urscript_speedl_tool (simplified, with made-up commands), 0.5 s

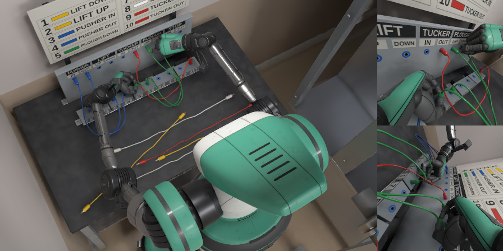R -22 1351 919, -39 74 55, -90 -17 -40, 2, tips 20 34 106, 18 57 108, 7 45 62, -10 43 56, -22 42 51. L -109 1422 784, 74 67 10, 20 -8 -98, 1, tips 17 -35 107, 18 -57 109, 6 -45 63, -10 -43 56, -22 -42 51. Base. Camera 1492, 6 91 40, 100 -7 0

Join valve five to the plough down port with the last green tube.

right: speedl(in_tool([-0.010, 0.000, -0.001, 0.00, 0.00, 0.00]), a=5)
right: rq_move(255)
right: set_thumb([0.002, 0.019, -0.013])
right: set_index([0.004, -0.013, -0.011])
right: set_middle([0.000, 0.000, 0.000])
right: set_ring([0.000, 0.000, 0.000])
right: set_little([0.000, 0.000, 0.000])
left: speedl(in_tool([-0.002, -0.001, 0.001, 0.00, 0.00, 0.00]), a=5)
left: rq_move(254)
left: set_thumb([0.001, -0.012, -0.011])
left: set_index([0.002, 0.010, -0.011])
left: set_middle([0.000, 0.000, 0.000])
left: set_ring([0.000, 0.000, 0.000])
left: set_little([0.000, 0.000, 0.000])
set_base([0.000, 0.000, 0.000])
